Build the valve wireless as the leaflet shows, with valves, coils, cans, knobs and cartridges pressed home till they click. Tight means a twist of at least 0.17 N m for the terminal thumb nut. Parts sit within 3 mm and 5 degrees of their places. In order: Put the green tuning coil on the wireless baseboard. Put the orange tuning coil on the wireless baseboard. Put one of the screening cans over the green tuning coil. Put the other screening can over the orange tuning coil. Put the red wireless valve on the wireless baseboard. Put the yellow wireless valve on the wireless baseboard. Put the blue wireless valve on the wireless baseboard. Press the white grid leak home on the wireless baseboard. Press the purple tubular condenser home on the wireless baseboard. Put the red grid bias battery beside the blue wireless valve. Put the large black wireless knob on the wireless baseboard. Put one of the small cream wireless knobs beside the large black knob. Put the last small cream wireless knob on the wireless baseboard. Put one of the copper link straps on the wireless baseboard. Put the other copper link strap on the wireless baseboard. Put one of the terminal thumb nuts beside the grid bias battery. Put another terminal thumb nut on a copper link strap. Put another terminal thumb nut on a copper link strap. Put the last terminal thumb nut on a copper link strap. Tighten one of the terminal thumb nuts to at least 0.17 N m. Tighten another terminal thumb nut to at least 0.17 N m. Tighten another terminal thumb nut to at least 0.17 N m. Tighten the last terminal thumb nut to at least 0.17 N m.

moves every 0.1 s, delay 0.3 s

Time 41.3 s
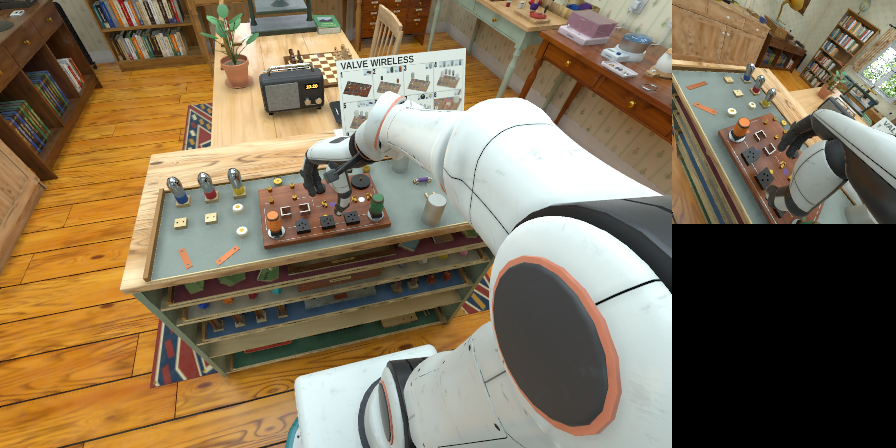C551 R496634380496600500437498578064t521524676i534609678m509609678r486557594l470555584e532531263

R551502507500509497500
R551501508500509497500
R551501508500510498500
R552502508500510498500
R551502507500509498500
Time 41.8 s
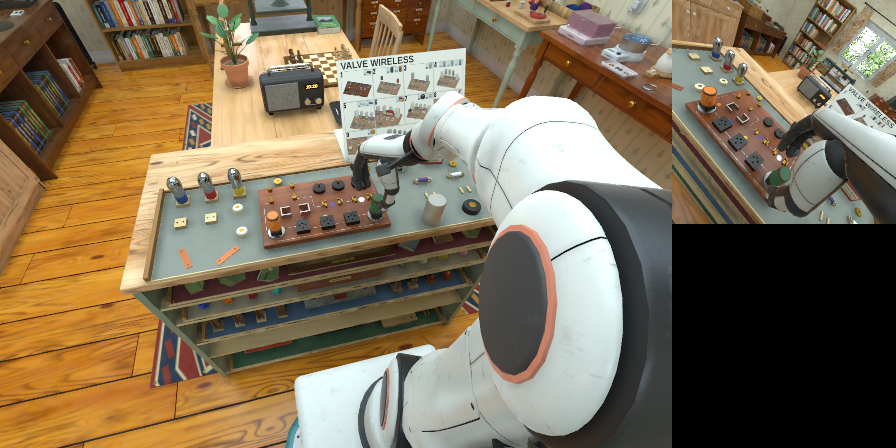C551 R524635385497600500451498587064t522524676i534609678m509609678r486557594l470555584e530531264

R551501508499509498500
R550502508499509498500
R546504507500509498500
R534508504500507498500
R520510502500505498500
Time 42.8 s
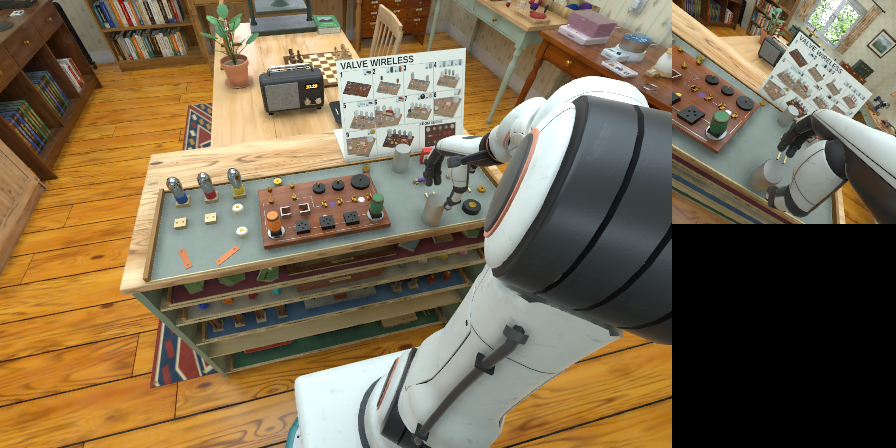C551 R565640392499600500477500597064t522524676i534609678m509609678r486557594l470555584e535531277

hold
hold
hold
R499500499
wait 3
R499504500
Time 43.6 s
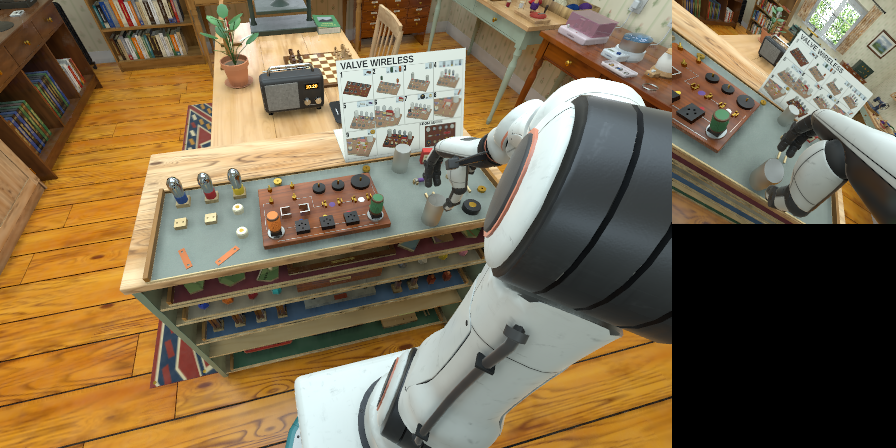C551 R564640391500600500476500597064t522524676i534609678m509609678r486557594l470555584e535531277

R499510500
R499516500
R499519499
R499518499
R500513499
hold
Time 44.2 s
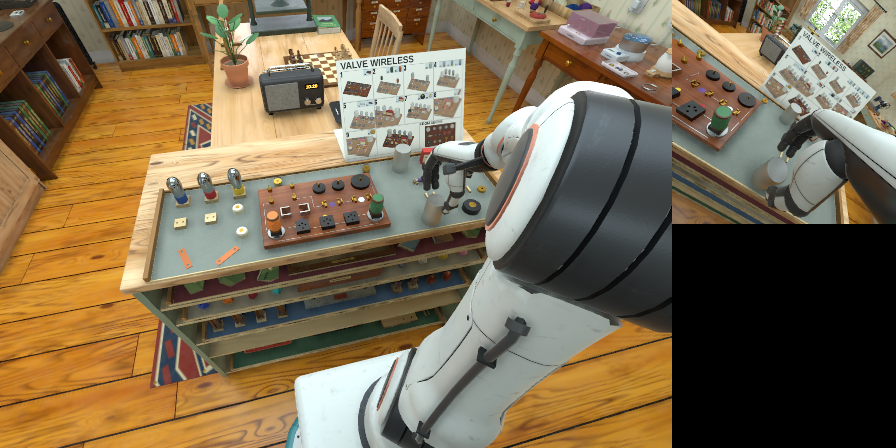C551 R564644392500600500476500597064t522524676i534609678m509609678r486557594l470555584e536531279

R500501499
hold
Rt500503500i500498500m499498500
Rt500509500i500492500m499492500
Rt500512500i500489500m500488500
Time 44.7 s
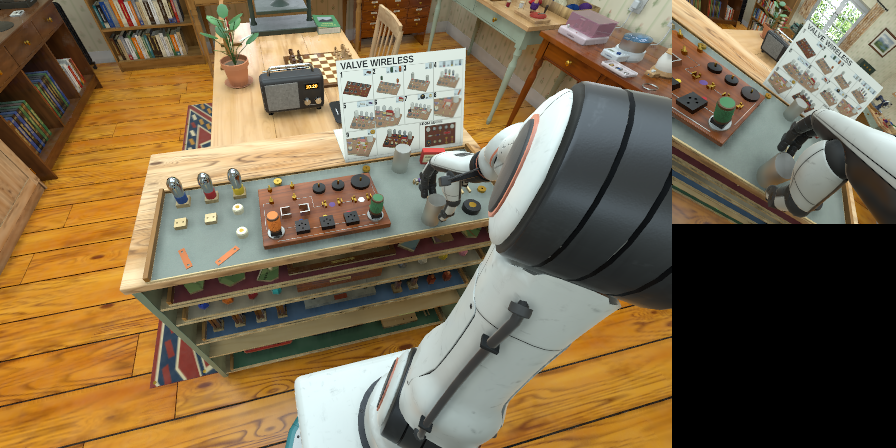C551 R564650391500600500476500597064t522524676i534609678m509609678r486557594l470555584e537532282

Rt500511500i500489500m500489500
Rt500502500i499500500m500499500r500500499
Rt501517496i499495499m500494497r500501497l501501498
Rt503532490i498488496m499487494r500500496l501501496
Rt503537488i498483495m499483493r500500496
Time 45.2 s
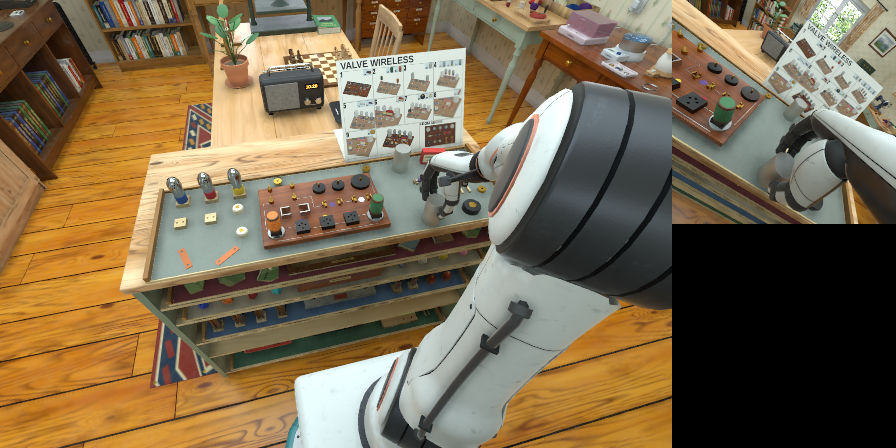C551 R564650391500600500476500597045t522532677i534599678m509599678r486557594l470555584e537532281

R500498500r500500496l501501496
R499492500t502537488i498479495m500479493r500500496l501501497
R496483500500499500500r500501496l501501497
R487474499500497500500r500501496l500501497
R477468498500496500500
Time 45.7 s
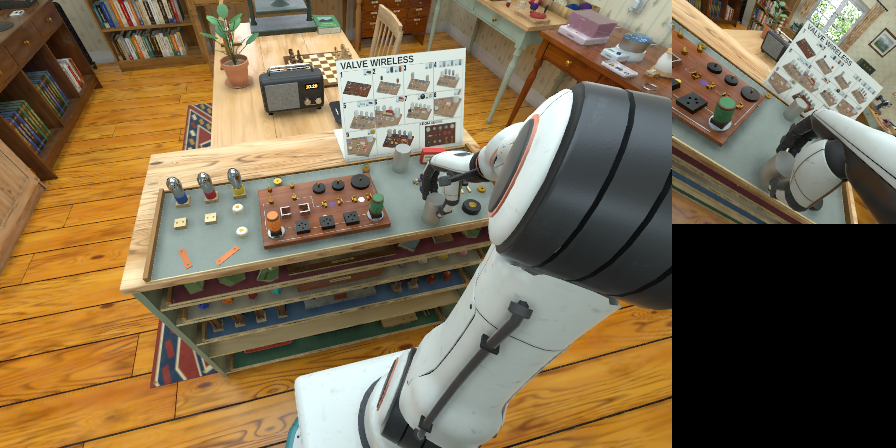C551 R564650391500600500477500597042t522536676i534600677m508600677r486557588l470557579e537532281

R469466498500496500500t502537488m500481494r499501496l500501497
R464468499500496500500t502536489i497482496r499501496l500501497
R462469499500495500500
R462470499500495501500t502534489m499482493r500502498l500501498
R461472498500495501500t502533490i498483496m499482494
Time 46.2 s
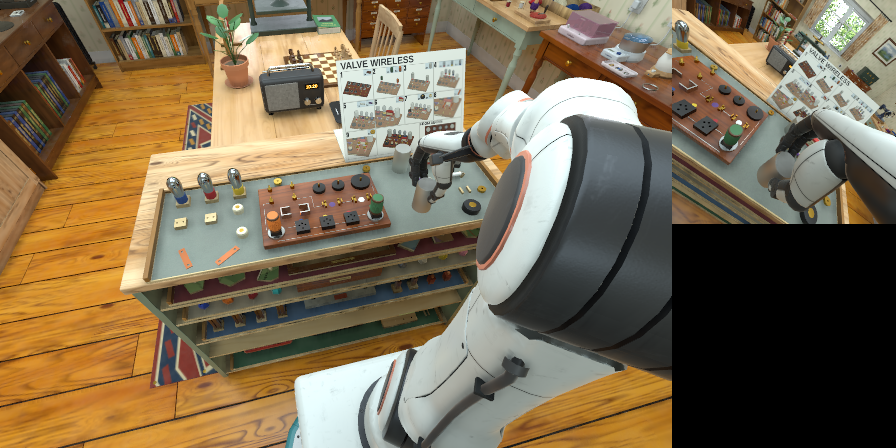C551 R553635391500600500471500596042t522536676i534599678m509599678r486558582l470558574e533531273

R460475498499496501500t502532490m499483494r500502499
R465485499499496501500t502531491i498484496
R473497499500497501500m500484495
R484509499500498501500
R492514499500498501500t502530491
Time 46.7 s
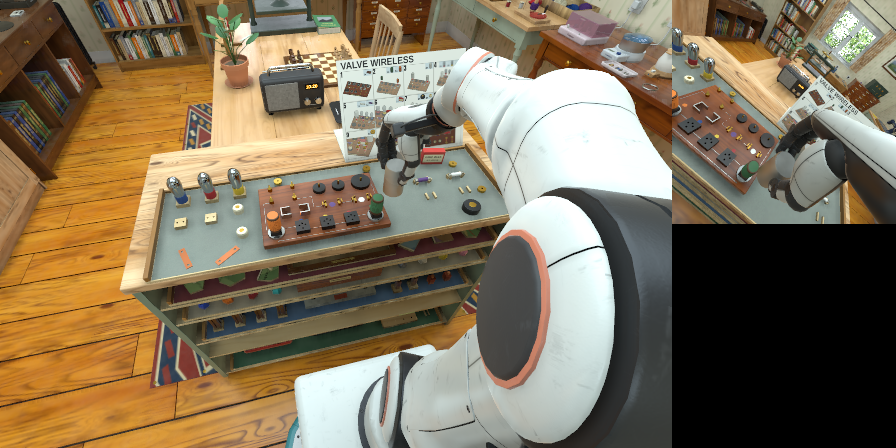C551 R532620390501600500463500593042t522535676i534599678m508599678r486560579l469560572e530531262

R498512500
R500505500
R501501500t502531491
R501501500
R500501499500500501500
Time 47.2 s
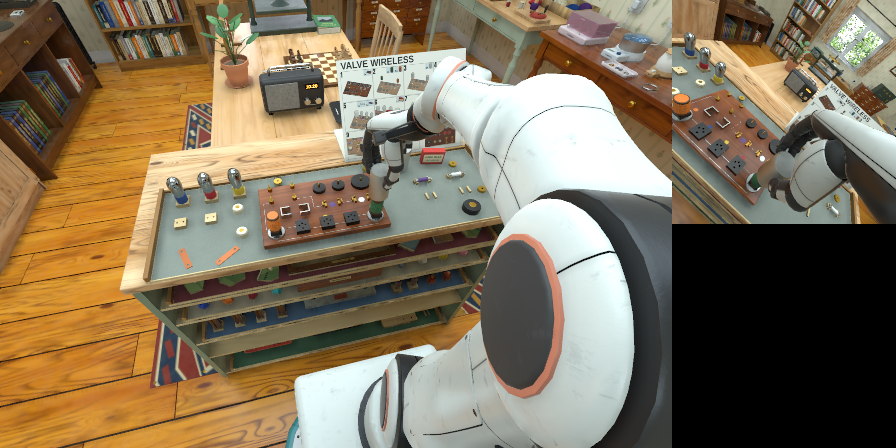C551 R525624390501600500460500592042t522535676i534599678m509600678r486561579l469560572e530531263

R500500499
hold
hold
R500500500
hold
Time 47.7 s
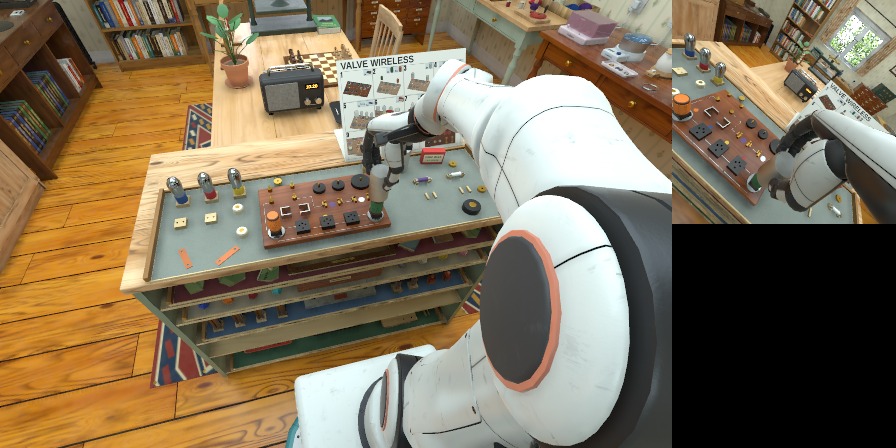C551 R525625390500600500460500592042t522535676i534599678m509600678r486561579l469560572e530531263

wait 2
R501500499
R502502499
R502502499501500501500
R501504499
R501509499
R501517499
R500524500
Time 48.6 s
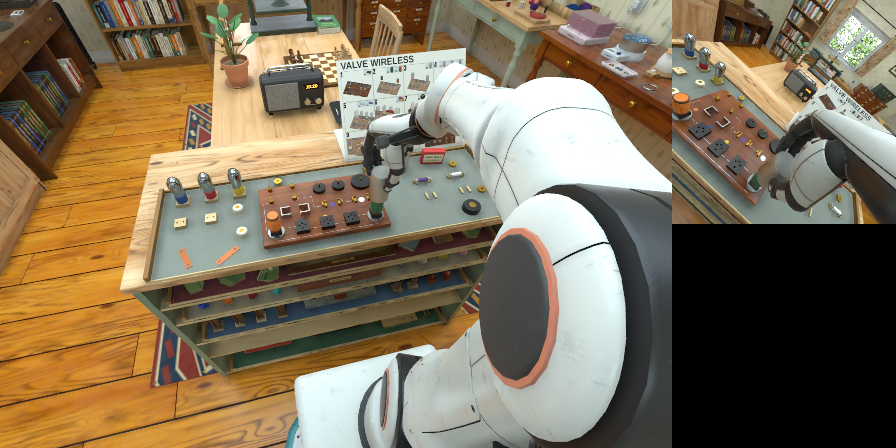C551 R526626390499600501460499592042t522535676i534599678m509600678r486561579l469560572e530531263

R500528500
R500527499
R500522499
R500514499
R500509499
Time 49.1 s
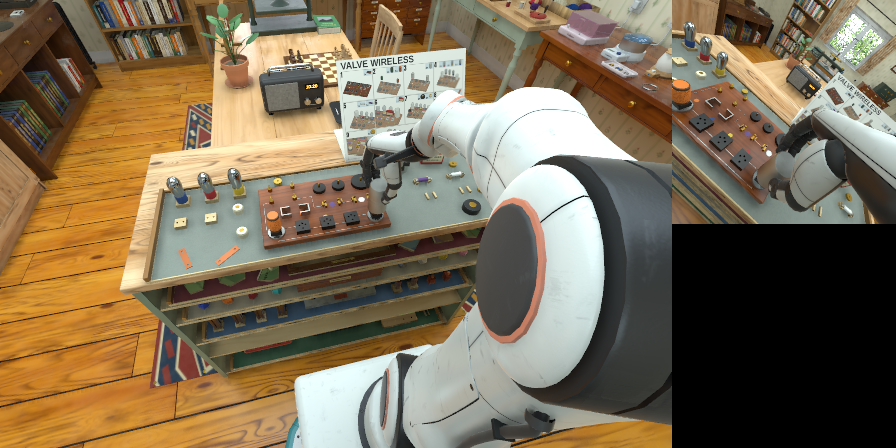C551 R526638390499600500460499592042t522535676i534599678m509600678r486561579l469560572e531531267

R501507500
R500507500
R500507499
R500510499
R500513499t501532490i497483495m500483494
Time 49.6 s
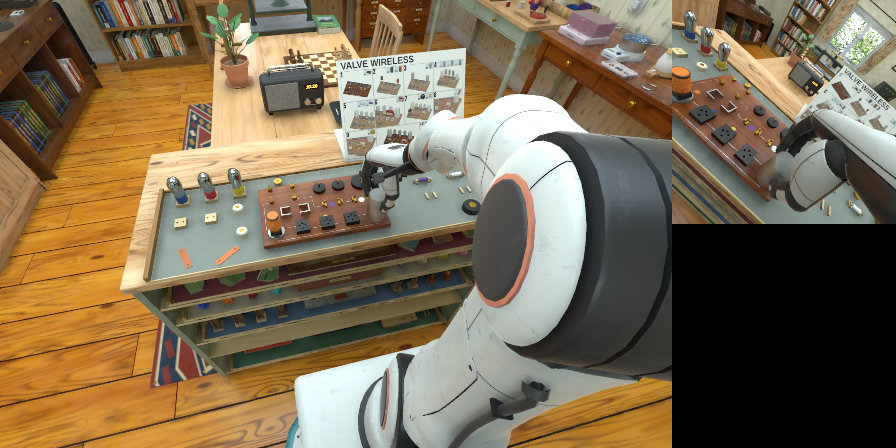C551 R526645390499600501460499592042t522535676i534599678m509599678r486561579l469560572e532531271

R500515499t503535489
R501514499t503538488i498482495m499482494
Ri498482496
R501508499t503539488
R501503499
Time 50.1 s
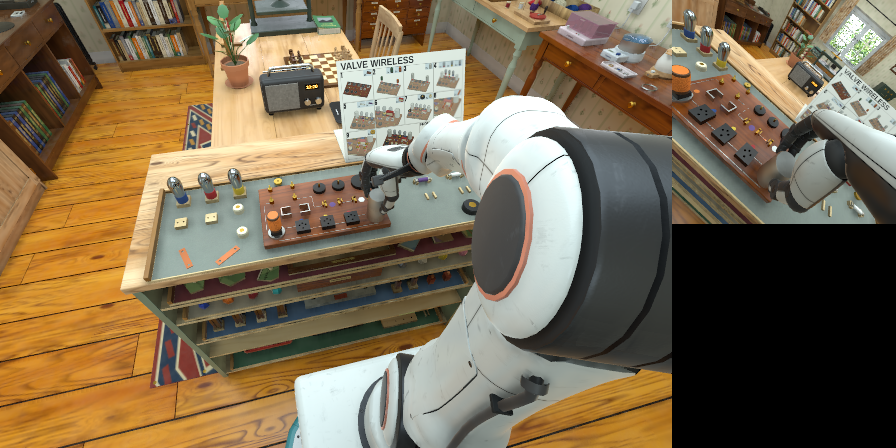C551 R525646391499600502460498592042t522534676i534598677m509598677r486561579l469560572e532531272

R501500499m500482494
R501498499
hold
Rt503536488i497482495m500482494
Rt503535489i497483496m500483495
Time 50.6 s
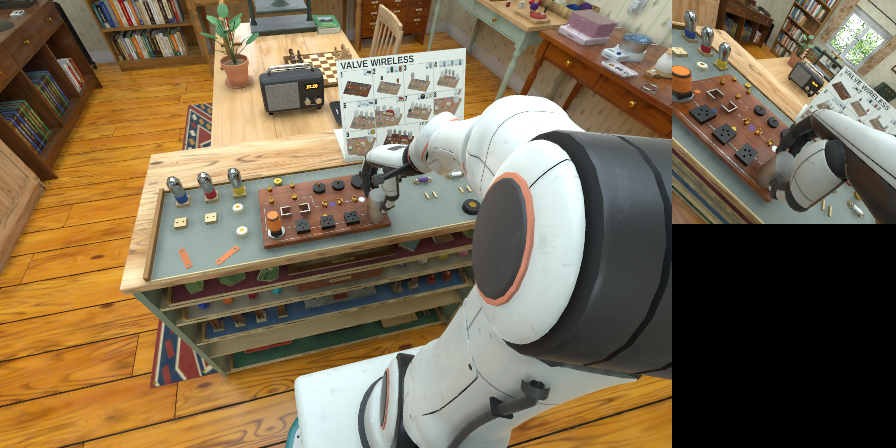C551 R526645390499600501460498592042t522535676i534599678m508599677r486561579l469560572e532531271

Rt503534490
R501498499t503533490i498484496m499484495
hold
Rt503532490
R501497500
hold
Rt502531491
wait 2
R500499499500500500500
hold
Ri498485497m500485495
hold
R500499499500500500500
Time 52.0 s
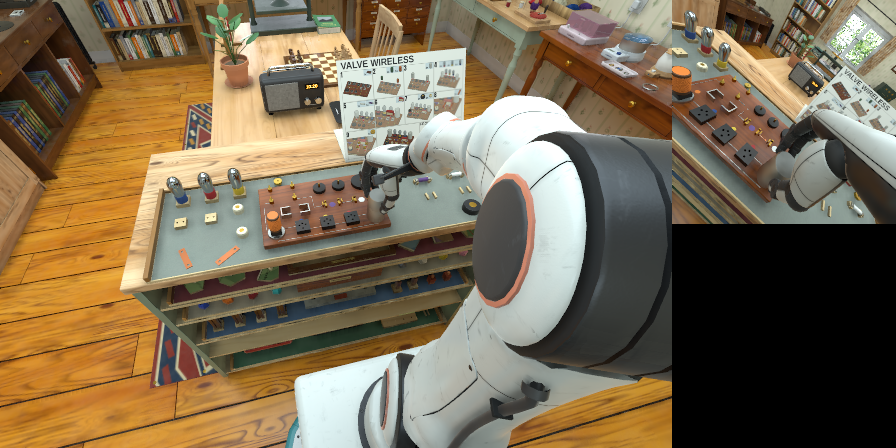C551 R525645390498600501460498591042t522535676i534599678m508599677r486561579l469560572e532531271

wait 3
Rt502522495i499490498m500489497
Rt500506499i500497499m500497499
Rt500499500i500501500m500501500
Rt500499500i500501500m500501500
Rt500499500i500502500m500502500r501500500l499500500
Rt500498500i500502500m500502500
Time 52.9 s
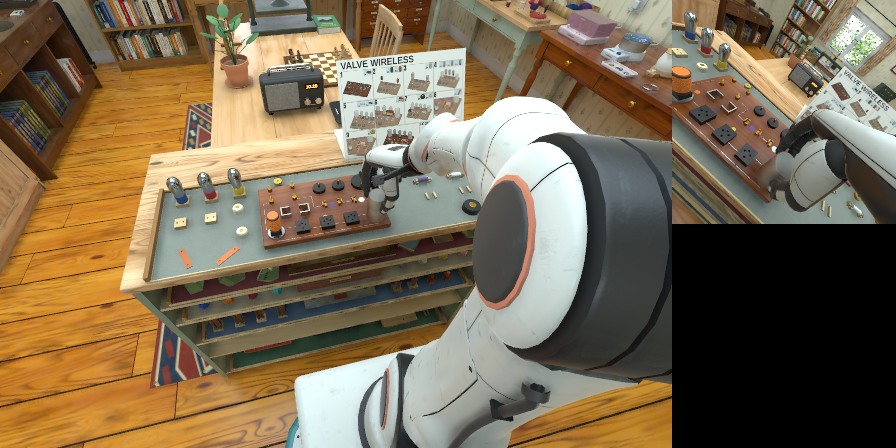C551 R525645390498600502460498592044t521533677i534599678m508599678r486561579l469560572e532531271

Rt500495500i500504500m500504500r500499502l500499502
Rt500496500i499503500m500504500r499499505l501499504
Rt500498500m501502500r499498505l501498506
Rm501499500r499498509l501497508
R501498500l501499505
R501490500499500500500m500499500r500501505
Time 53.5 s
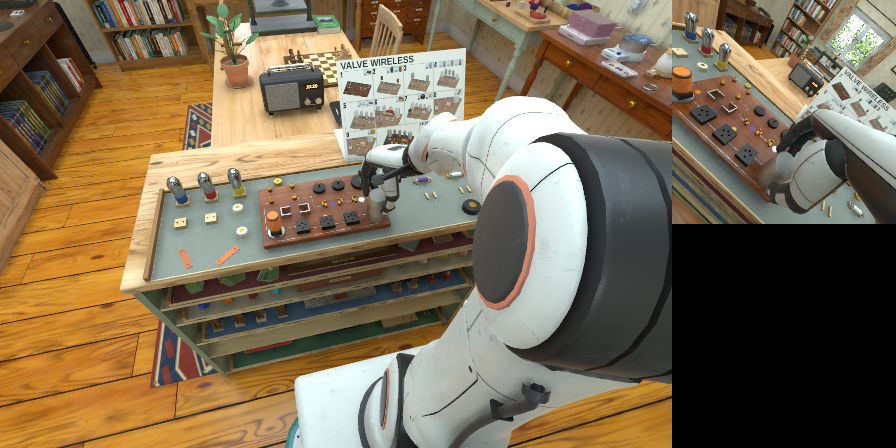C551 R525645390498600501460498591053t521529677i534604678m508604678r487560581l468559573e532531271

R501481501r500500503l501500502
R503476505500501500500r500500503l500500502
R506477512500502500500t500497500i500503500m500504500r500499502
R512484526500503500500t500496500i500505500m500505500l500499502
R517492538500503499500t500496500i500504500r500499501
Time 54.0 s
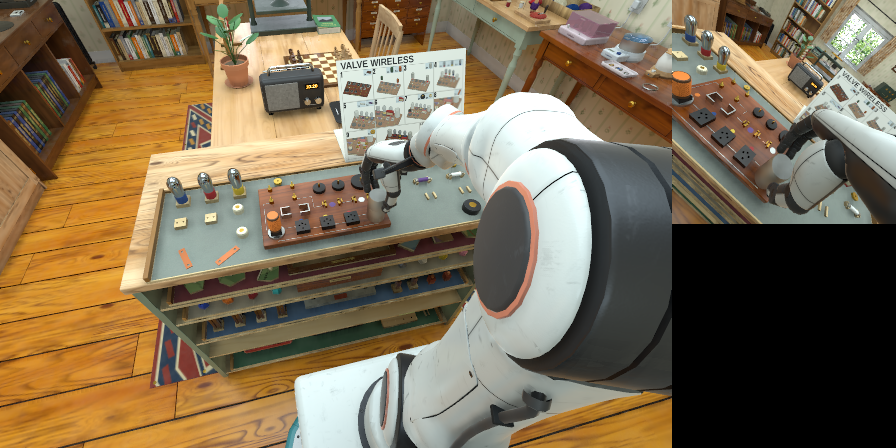C551 R526641390498600501460499592054t521528677i533605678m509604678r486558591l469557582e531531269

R519499544499504499500l501499501
R520501546500504500500
R521502546501504500500
R521502546501504499500
R520502546501504499500
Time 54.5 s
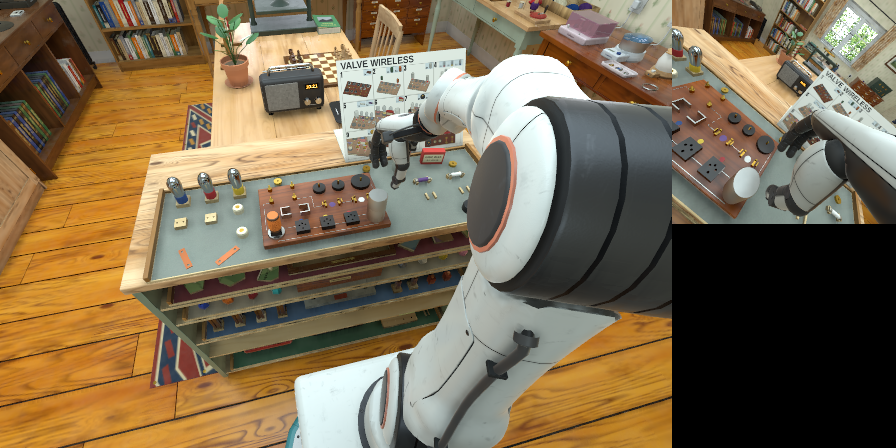C551 R532634406499600500465500594063t521524677i533609678m509609678r486557594l469556584e533532281

R520501546502504499500
R520502544502504500500
R517504539502504500500
R512508528502503499500
R507510517502502499500
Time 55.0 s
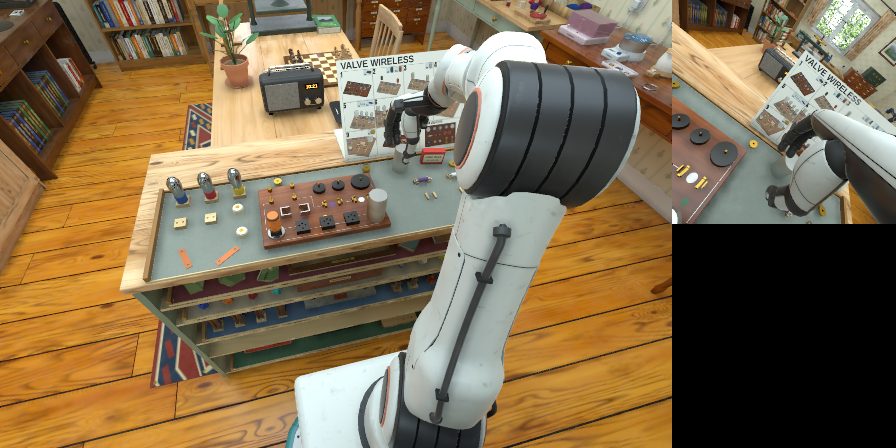C551 R543635431499600498472501596063t521524677i533609678m509609678r486557594l470555584e539538305

R503508507
R501504501
hold
R499500498
hold
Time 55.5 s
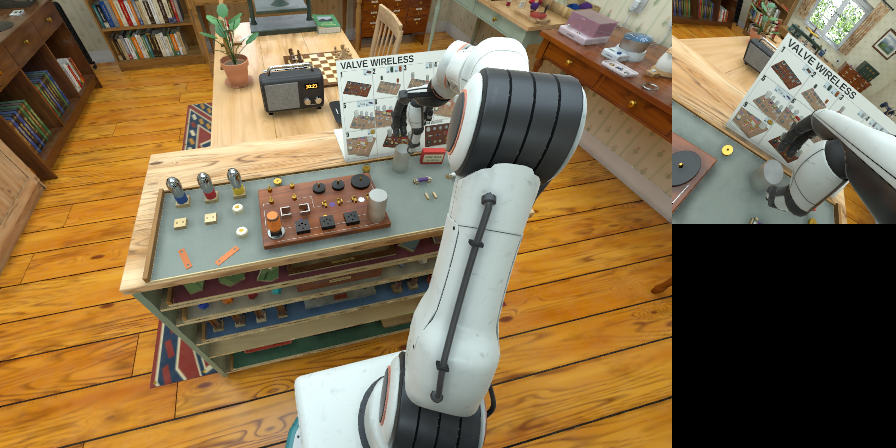C551 R549640445499600499476501597063t521524677i533609678m509609678r486557594l470555584e542545317

hold
hold
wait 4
R501504499
R501509499
R500516499
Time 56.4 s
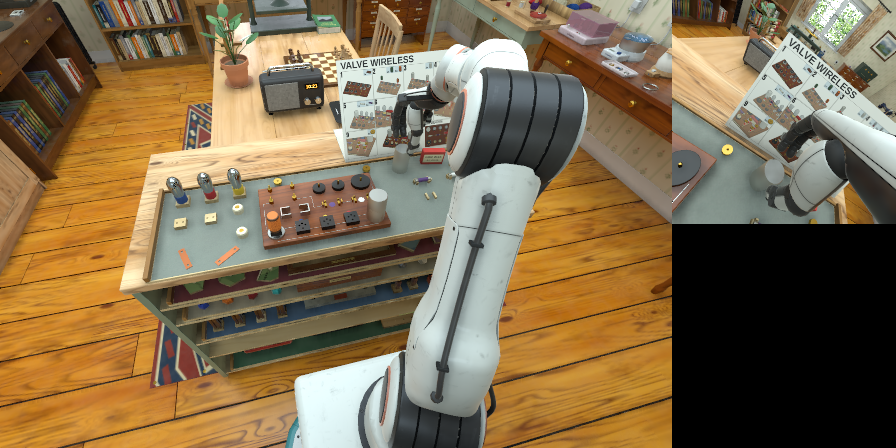C551 R549640445500600500476500597063t521524677i533609678m509609678r486557594l470555584e542545317

R500519499
R500517498
R500512498
R500505499
R500501499
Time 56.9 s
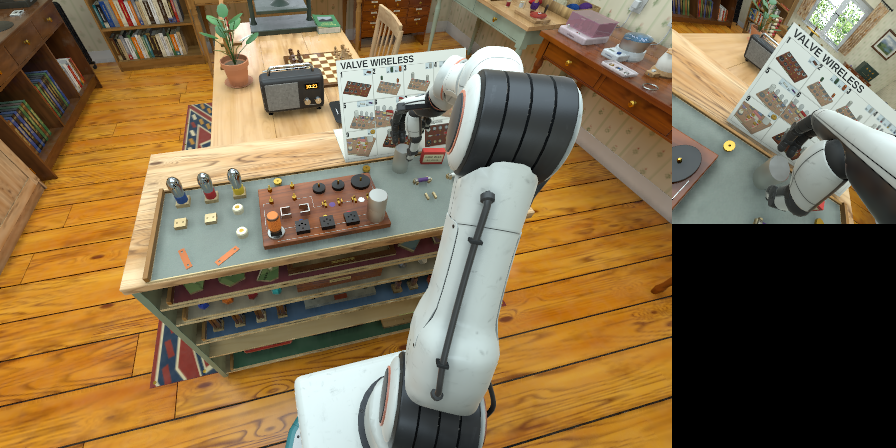C551 R549647445500600500476500597063t521524677i533609678m509609678r486557594l470555584e542546319

hold
Rt500503500i500497500m500497500
Rt500509500i500491500m500492500
Rt500512500i500488500m500488500
Rt500506500i500493500m500493500
Rt501508499i500497499m500497499r500500498l500500499
